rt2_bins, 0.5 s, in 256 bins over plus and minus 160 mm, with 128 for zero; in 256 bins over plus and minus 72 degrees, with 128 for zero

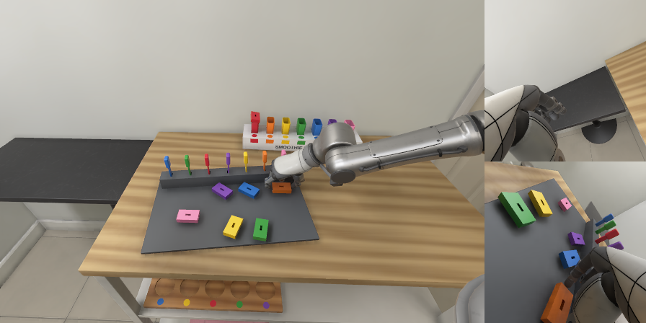R 582 -305 833, 29 -11 -95, 33 94 0, 41, tips 12 12 134, 16 91 135, 7 47 80, -11 44 71. L 561 353 1128, 0 0 -100, -100 0 0, 104, tips 9 10 133, 25 -112 135, 7 -113 135, -11 -113 131. Base. Head -18 39. Camera 136 -27 1349, 73 -24 -63, -31 -95 0

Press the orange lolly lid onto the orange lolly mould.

0 128 128 136 128 128 128 209 129 146 125 130 108 125 128 128 126 128 128 126 128 128 128 128 128 128 0 128 128 128 128 128 128 128 128 128 128 128 128 128 128 128 128 128
